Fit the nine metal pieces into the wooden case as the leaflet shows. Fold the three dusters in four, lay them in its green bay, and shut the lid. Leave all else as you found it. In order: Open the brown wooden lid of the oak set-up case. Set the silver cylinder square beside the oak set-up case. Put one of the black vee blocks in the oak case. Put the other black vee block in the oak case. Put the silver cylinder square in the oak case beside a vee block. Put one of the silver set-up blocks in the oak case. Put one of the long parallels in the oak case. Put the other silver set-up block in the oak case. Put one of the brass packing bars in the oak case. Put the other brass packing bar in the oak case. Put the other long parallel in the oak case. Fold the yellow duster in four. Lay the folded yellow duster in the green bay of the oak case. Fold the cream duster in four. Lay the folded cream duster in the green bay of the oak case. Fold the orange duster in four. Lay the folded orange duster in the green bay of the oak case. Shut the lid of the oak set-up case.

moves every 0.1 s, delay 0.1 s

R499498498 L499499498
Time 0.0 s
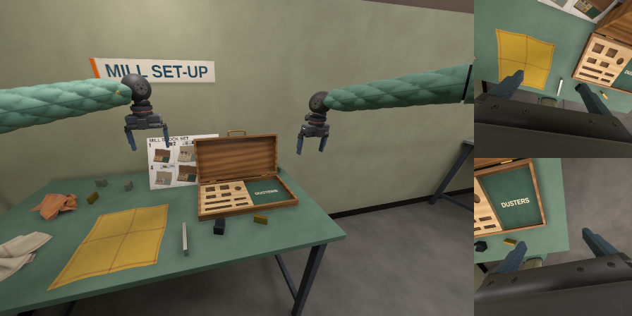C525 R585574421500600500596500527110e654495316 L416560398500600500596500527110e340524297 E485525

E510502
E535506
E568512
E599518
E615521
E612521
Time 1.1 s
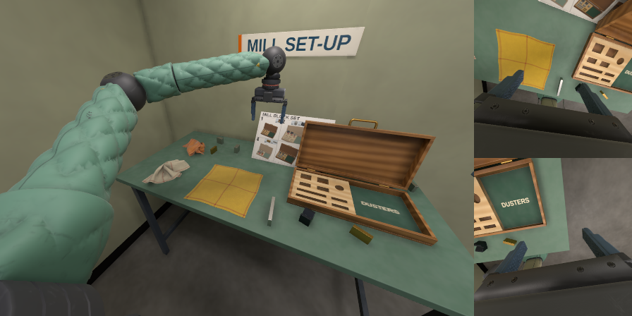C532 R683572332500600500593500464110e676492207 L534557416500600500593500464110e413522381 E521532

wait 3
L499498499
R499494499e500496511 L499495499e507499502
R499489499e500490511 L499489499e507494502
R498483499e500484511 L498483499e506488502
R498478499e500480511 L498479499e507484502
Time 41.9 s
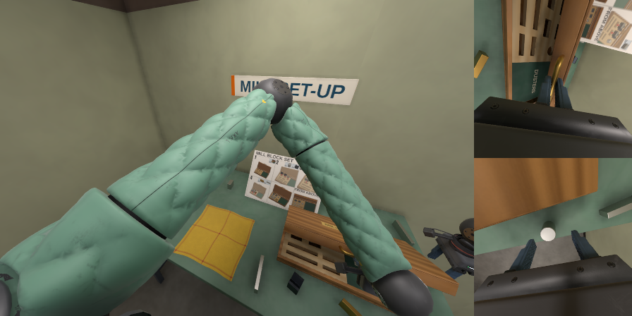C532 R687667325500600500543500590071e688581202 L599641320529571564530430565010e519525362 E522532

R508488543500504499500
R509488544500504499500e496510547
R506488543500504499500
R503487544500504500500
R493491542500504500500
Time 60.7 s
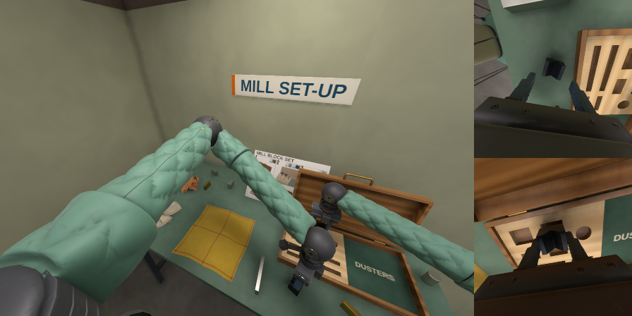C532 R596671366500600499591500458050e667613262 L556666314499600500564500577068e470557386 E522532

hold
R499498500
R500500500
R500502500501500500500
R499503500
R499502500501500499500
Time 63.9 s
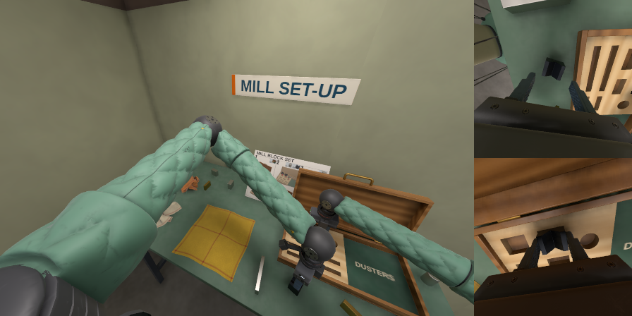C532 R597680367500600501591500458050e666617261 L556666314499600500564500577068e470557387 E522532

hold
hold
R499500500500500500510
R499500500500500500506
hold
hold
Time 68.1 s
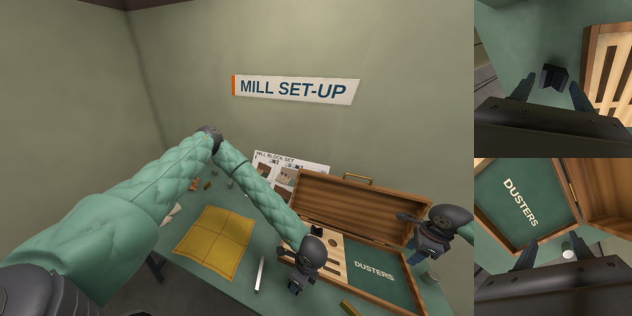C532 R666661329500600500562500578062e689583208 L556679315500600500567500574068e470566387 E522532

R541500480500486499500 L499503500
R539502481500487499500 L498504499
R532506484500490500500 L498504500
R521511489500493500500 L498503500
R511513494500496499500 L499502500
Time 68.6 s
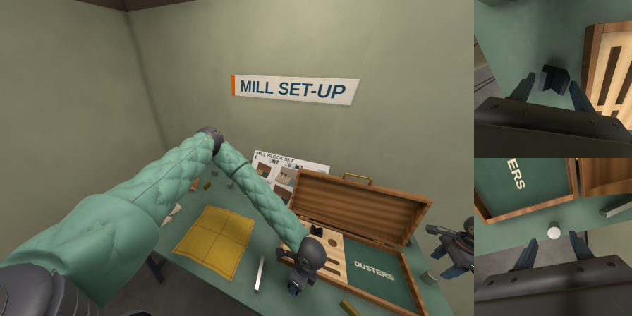C532 R685663321499600500544500590062e689579198 L555682316500600500568500574068e470567387 E522532

R503512498
R499507500
R498502500500500500500
hold
hold
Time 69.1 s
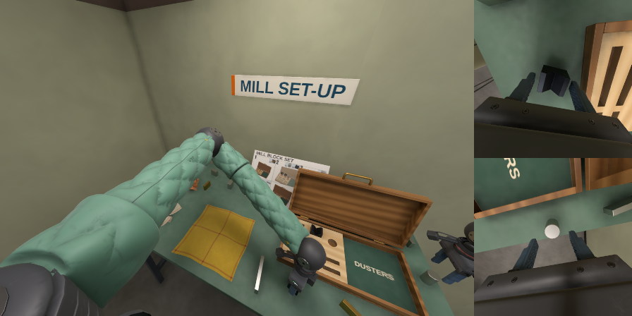C532 R687668320500600500542500591062e689580197 L556682316500600500568500574068e470568387 E522532

R498500499 L499499499500500500460
R498504499500500500497 L499499499500500500460
R499509499 L498499500500500500460
R499513499e500505509 L498499500500500499460
R498516498501500500496 L498499500500500500490
R498517499501500500497 L499499499500500500490
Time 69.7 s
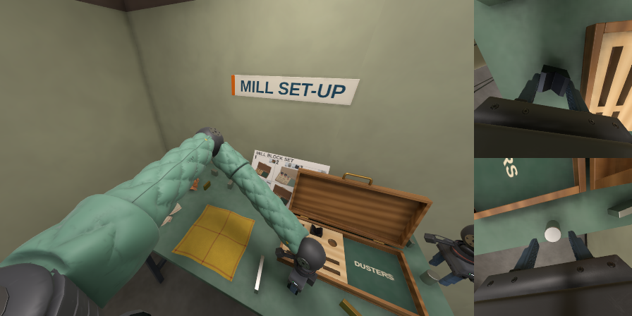C532 R687673320500600500542500591057e689580198 L555682316500600500568500574050e470568387 E522532

R498517499 L499499499501500500490
R498515499
R498511499
R499507499
R499502499
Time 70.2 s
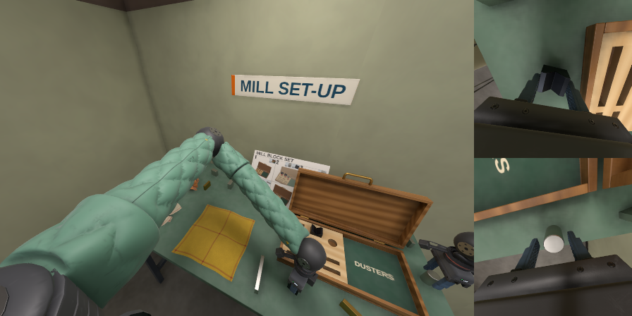C532 R686681319500600500542500591056e689583199 L555682316500600500568500574050e470568387 E522532

hold
hold
R499498500500500499460
R499498500500500499460
R499498499500500500460
R499497499500500500460
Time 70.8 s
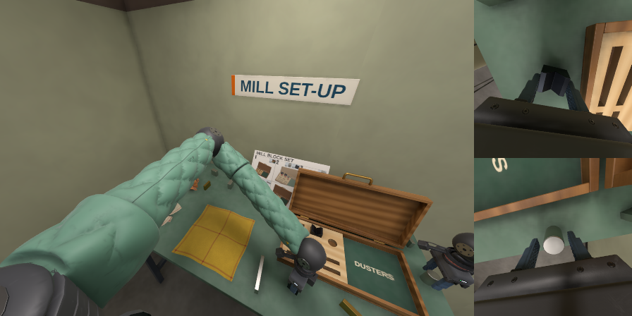C532 R686682319500600500542500591048e689583199 L556682316500600500568500574050e471568387 E522532

R499498499500500500490
R499498499500500500490
R499498499500500500490
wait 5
L499493500
L499486500
L499476499
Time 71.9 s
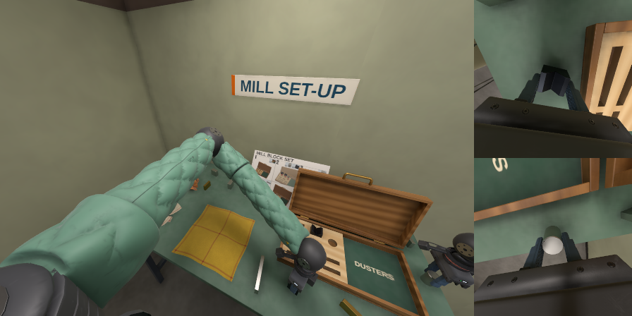C532 R687682319500600500542500591036e689583199 L556682316500600500568500574050e471567387 E522532

L499467499e497478502
L500459502e495473502
L501457507500501500500e494469501
L503468511500506500500
L505479515500512500500
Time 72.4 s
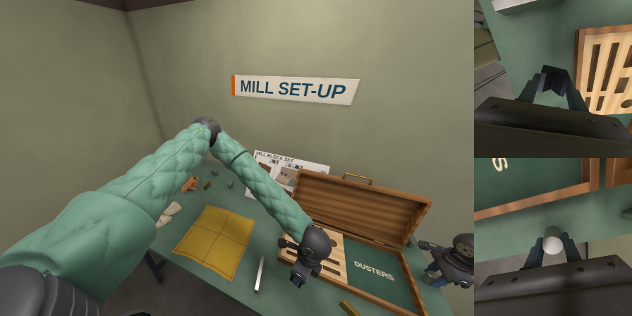C532 R687682319500600500542500591036e689583199 L556666317500600500568500573050e468556388 E522532

L506489519500515500500
L507493522500516500500
L507496524500515500500
L508497525500516500500e499496500
L508497524500516499500e501497499
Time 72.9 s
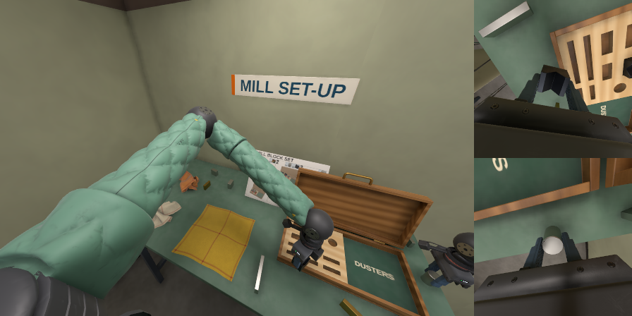C532 R687682319500600500542500591036e689583199 L560660327500600500584500554050e465549388 E522532

L509497524501516499500e503496499
L508497525501515500500e503499499
L508496525500515500500e503500499
L508497525500516500500e501501500
R498498500 L507497525500516500500e501501500
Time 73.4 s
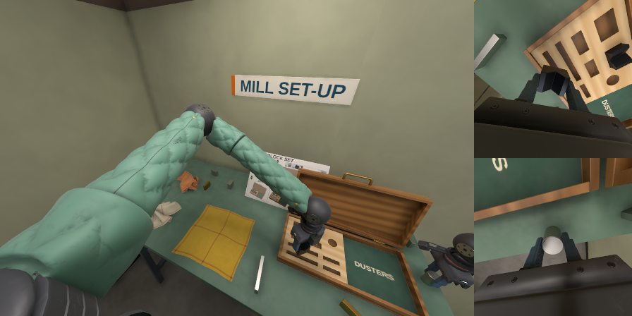C532 R687682319500600500542500591036e688583199 L565661340500600500596500529050e463546388 E522532

L507497524501515500500e502502500
L508496525501515499500e505503499
L508497524500516499500e506504499
L508497524500516500500
L508497524500515500500
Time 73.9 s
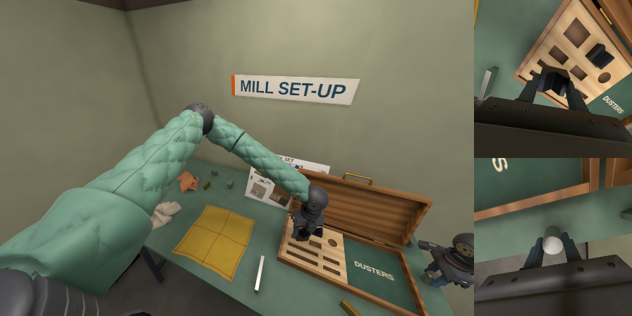C532 R686682319500600500542500591036e688583199 L569661353500600500600500500050e463546388 E522532

L508497525501515500500
L507497525501516500500
L508497524500516500500
L508498523500516500500
L507501522500515499500
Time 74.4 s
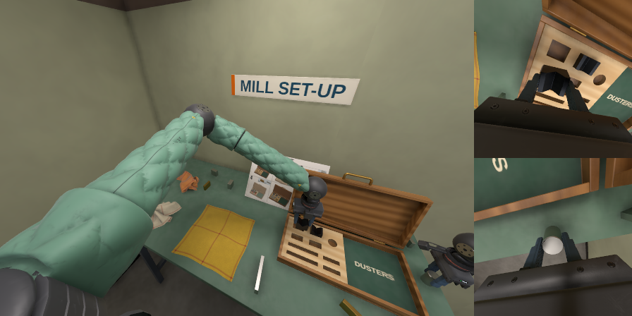C532 R686682319500600500542500591036e688583199 L574661366500600500596500473050e463547388 E522532

L506509518501510499500e512515499
L504517513e513518499
L502518507e514518498
L501513504500500500500e511515499
L499507501e508513499
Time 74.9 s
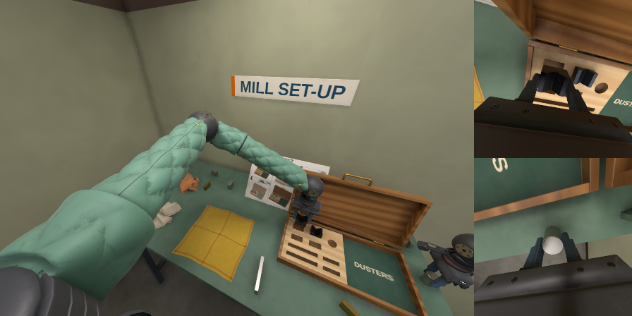C532 R686683319500600500542500591036e688583199 L578668375501600501591500459050e465552388 E522532

Le506504499
hold
hold
hold
hold
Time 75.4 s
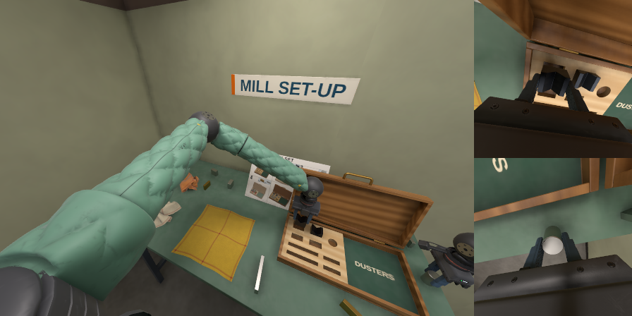C532 R686682319500600500542500591036e688583199 L578669375500600500591500459050e466553387 E522532

L499498499
L499498499
hold
hold
hold
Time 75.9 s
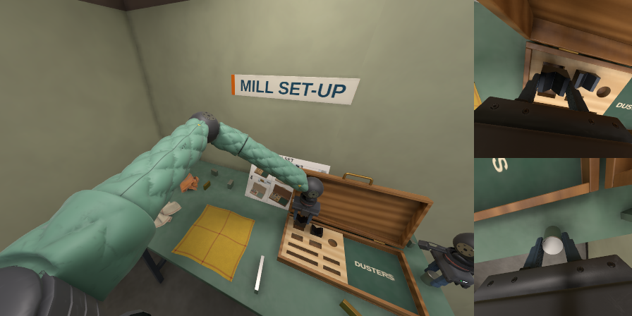C532 R686682319500600500542500591036e688583199 L578670375500600500591500459050e466553387 E522532

L498498499
L498500499
L498503499
L498504499
L498503499
L498501500
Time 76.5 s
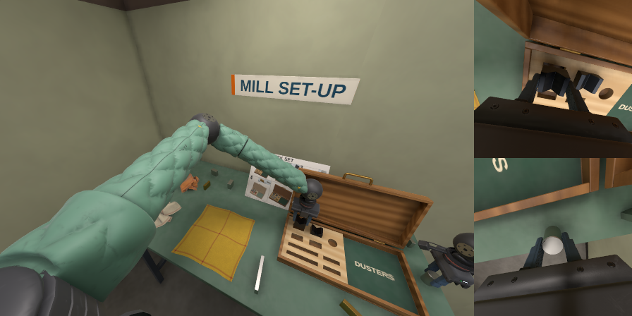C532 R686682319500600500542500591036e688583199 L577673375500600500591500459050e466555387 E522532

L499501500
L499500499
L499499499
hold
hold
hold
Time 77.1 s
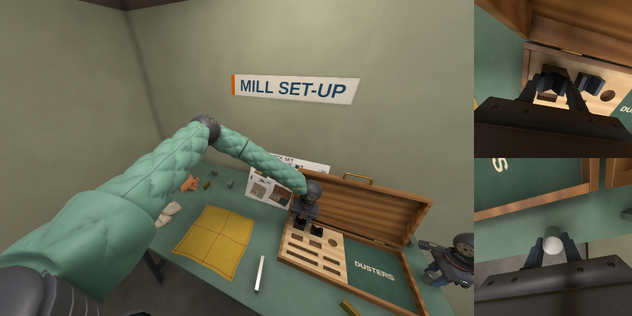C532 R686682319500600500542500591036e688583199 L577674375500600500591500459050e467556387 E522532

hold
hold
hold
L498496499
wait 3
L499498499
L500499499499499500500
L500500499
L499501500
L498501499
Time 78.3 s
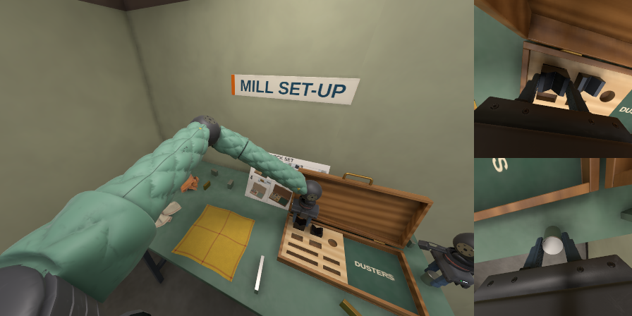C532 R686682319500600500542500591036e688583199 L578675375500600499591500460050e467557387 E522532

L498500499
L499499499
L499500499
L499500499
L499500499
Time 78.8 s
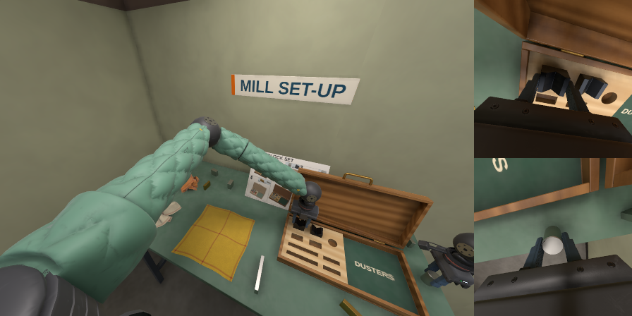C532 R686682319500600500542500591036e688583199 L578677375500600499591500460050e467558387 E522532

L499499500
L499500499
L498500499
L498500499
L499499500
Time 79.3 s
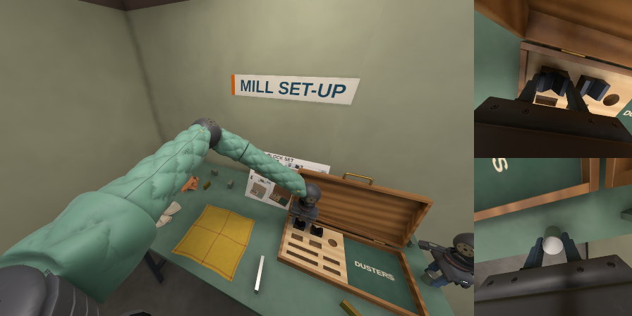C532 R686682319500600500542500591036e688583199 L577678375500600499591500459050e467559387 E522532

L499499500
L499500499
L498500499
L499500499
L499500500
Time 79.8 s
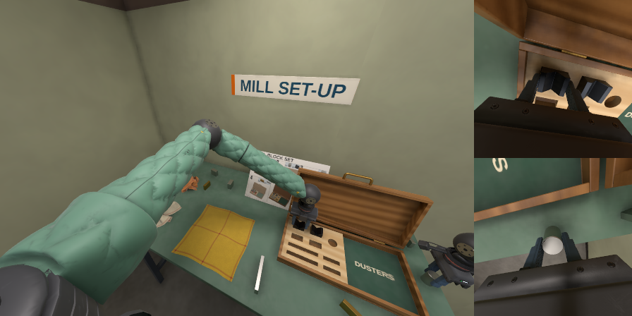C532 R686682319500600500542500591036e688583199 L577680375500600499591500460050e468560387 E522532

hold
hold
L499497499
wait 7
L499498499500500500510
L499498499500500500506
hold
hold
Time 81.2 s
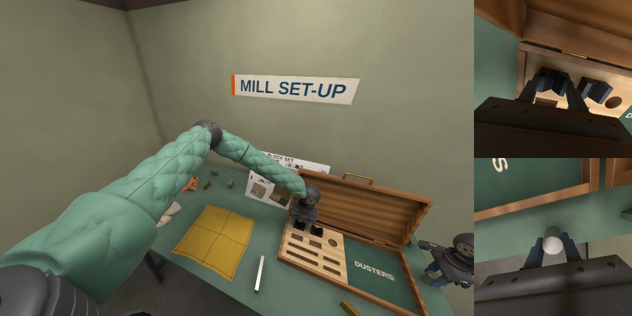C532 R686682319500600500542500591036e688583199 L578680375500600500591500459055e468560387 E522532

L498499499500500500505
hold
hold
hold
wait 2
R499493499 L499493500
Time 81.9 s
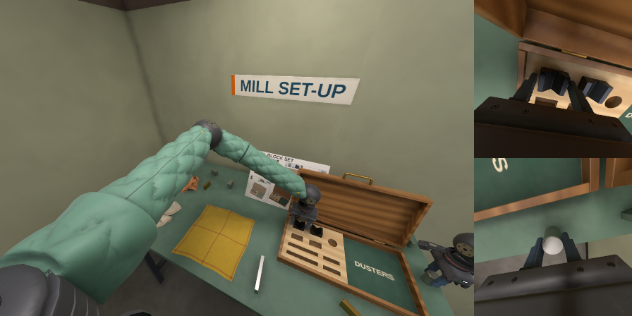C532 R686682319500600500542500591036e688583199 L578680375500600499591500459061e468560387 E522532

R499488499 L498487500
R499481500 L498477500
R498476500 L496470501
R498470500 L487467505
R497468500500501500500 L475470511500499500497
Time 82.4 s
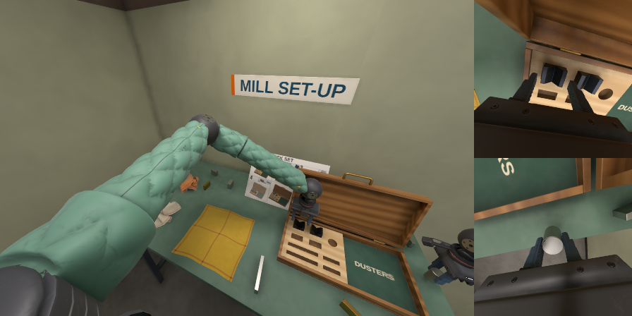C532 R686675319500600500542500591036e688581197 L577671376500600500591500459061e466556388 E522532

R492468503 L465478516500498500500e472487503
R485472506 L459487519500498500500
R478481509 L458492520
R473489511 L457493521500499500497
R471495513 L457493521501499500500
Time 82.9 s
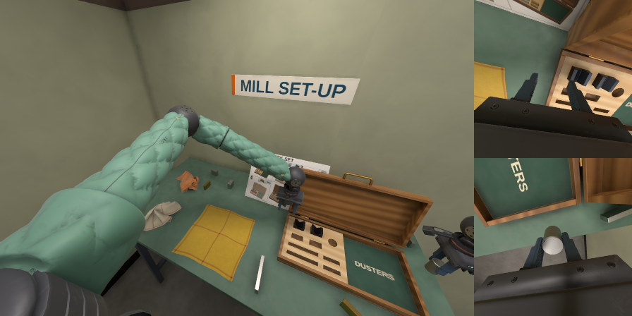C532 R680663322500600500542500591036e689579197 L559662385500600500592500461055e448548389 E522532

R472497513 L458493521e468498499
R471497512 L458494521500499500500e470498498
R471497512 L458496521e468498497
R470497512 L457497521
R471497512e498510526 L458496522
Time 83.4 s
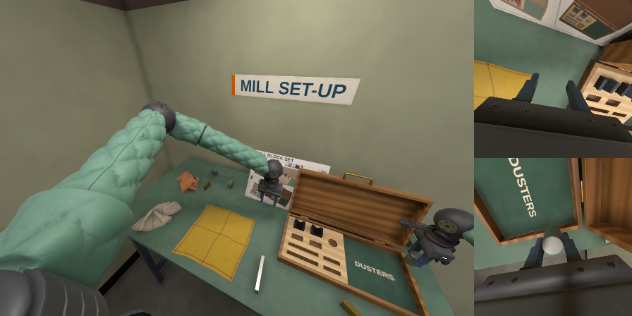C532 R666663329500600500542500591036e689583205 L538660396500600500593500463055e427545388 E522532

R471497512e498509526 L458497522
R471497513e497510527 L458498522500500500497
R471497513e497511525 L458498521
R471497512 L459497521
R470498512 L458497522
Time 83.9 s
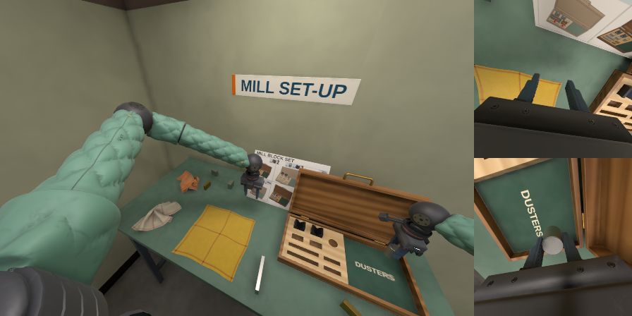C532 R652663335500600500543500590036e689586214 L517660407501600500593499463052e408544384 E522532

R471497512 L458497522e475502492
R471497513 L458497522
R470497513 L458497522
R470497512 L458497522
R471497512 L460498523e483505493
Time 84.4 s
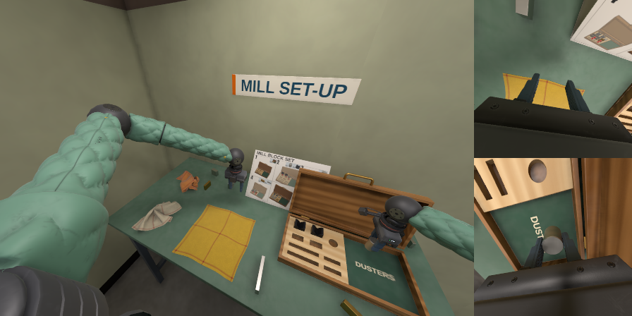C532 R637663342500600500542500591036e687591225 L496659419501600500593499463052e392545378 E522532

R471497512 L465499528e491502496
R472497512 L473500534e501505501
R472498512 L487501539
R472498513 L499502543
R473501512 L509503544
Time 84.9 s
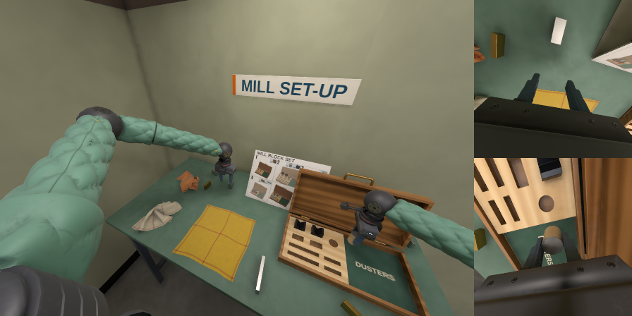C532 R623663349500600500542500591036e685596236 L484659436501600500593499463052e386546375 E522532

R474504511e490509527 L513504542501500501500
R479509507 L512507532
R485511504 L509511522
R489510502 L504514511
R493506501 L501512503e519511507
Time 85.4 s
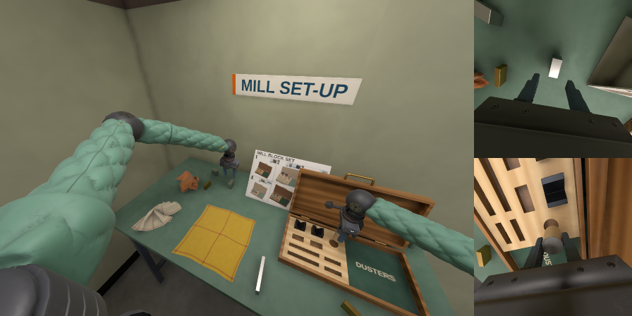C532 R612668353500600500542500591036e680600245 L488664453500600500593500463052e398552380 E522532

R496502500 L500507499
R498499499
L500499498
hold
L499499499
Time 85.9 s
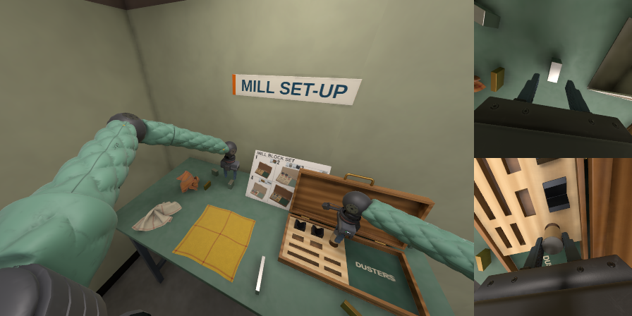C532 R611670353500600500543500591036e679602247 L489668454500600500593500463052e401553381 E522532

hold
hold
R500498499
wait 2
R500497499
hold
R500498499
R500500498
R500502498500499499500
R501505498
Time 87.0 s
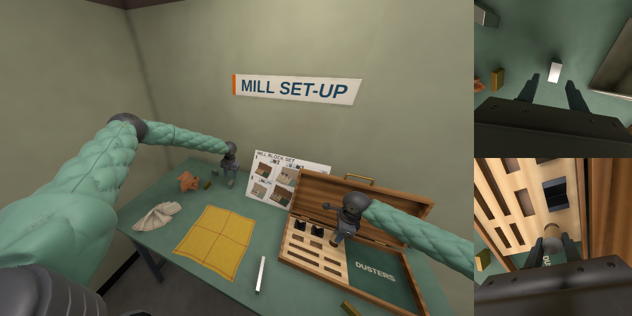C532 R611670353500600500542500591036e679602247 L489668454500600500593500463052e401553381 E522532

R500505498
R500504498
R500502498
R500501498
R500500499
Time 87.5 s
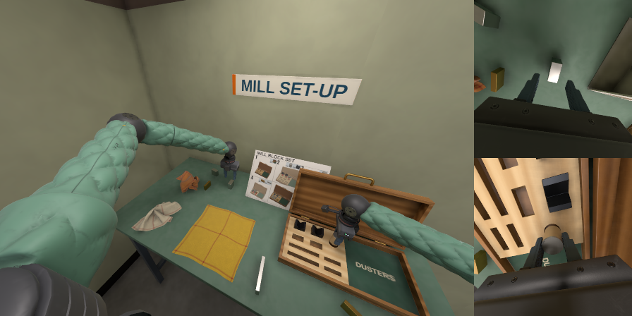C532 R611673353501600500542500591036e679603247 L489668454500600500593500463052e401553381 E522532

hold
hold
hold
R499498499
R499500499501500501500
R499501499
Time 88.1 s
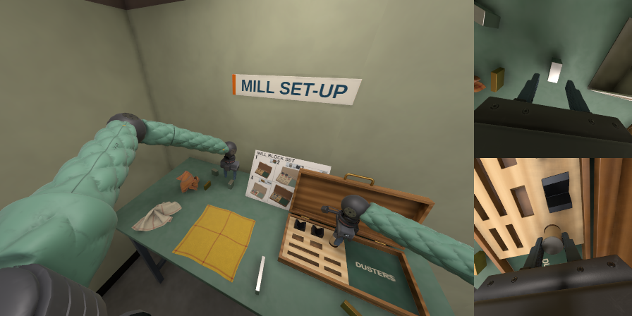C532 R611674353501600500542500591036e679604247 L489668454500600500593500463052e401553381 E522532

R500501498
R500500499
R500500499
R500500499
R500500499
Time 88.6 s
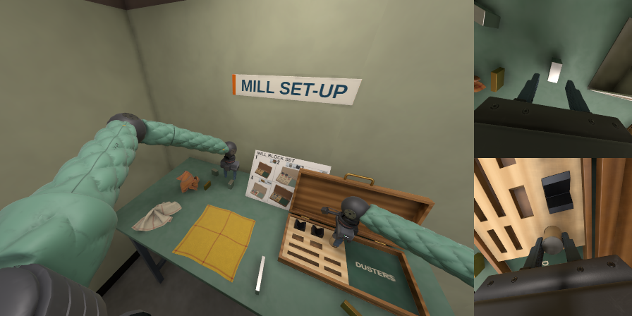C532 R611676353500600501542499591036e679604246 L489668454500600500593500463052e401553381 E522532

R500500499
R499500499
R499501499
R500501499
R500501499
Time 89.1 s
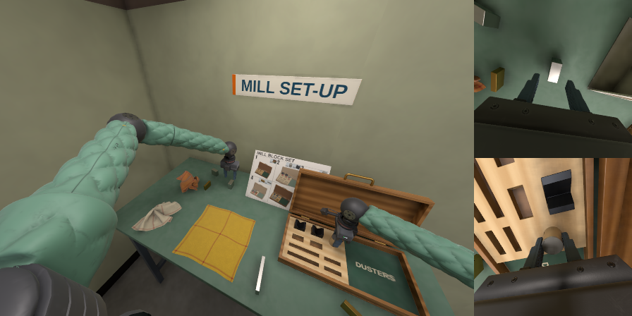C532 R611678353500600501542499591036e678605246 L489668454500600500593500463052e401553381 E522532

R500500499
R499500499
R500500499
R500501499
R500501499
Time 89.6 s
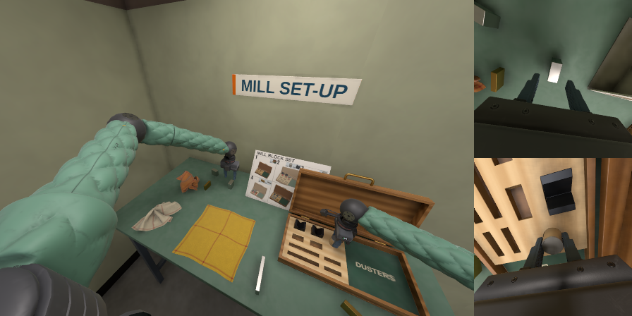C532 R611679353500600501542499591036e678606246 L489668454500600500593500463052e401553381 E522532

R499500499
R499500499
hold
R500499499
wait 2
R500500499500500500510
R500500499500500500506
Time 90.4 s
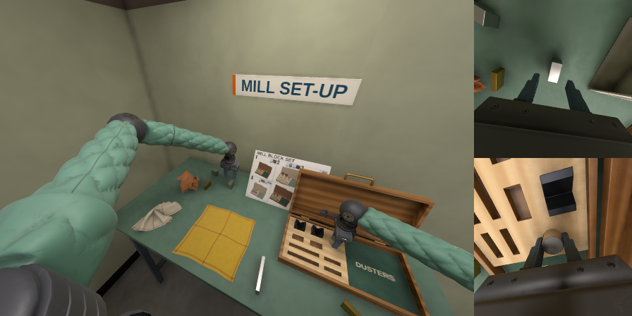C532 R611680353500600501542499591036e678606246 L489668454500600500593500463052e401553381 E522532

hold
hold
R500499499501500500506
hold
hold
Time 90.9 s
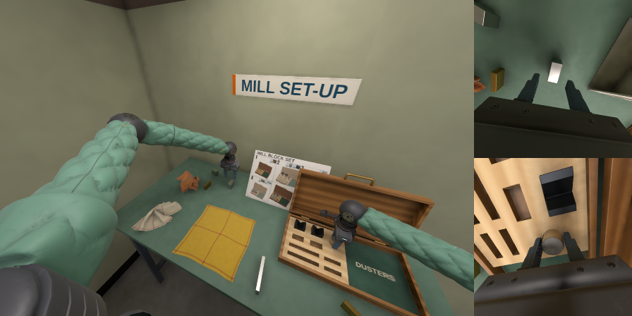C532 R611680353500600501542499591045e678606246 L489668454500600500593500463052e401553381 E522532

hold
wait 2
R500492499 L500500499500500500497
R500485499 L500503499500500500496
R500476499 L500507498
R500470498499500500500 L501509498
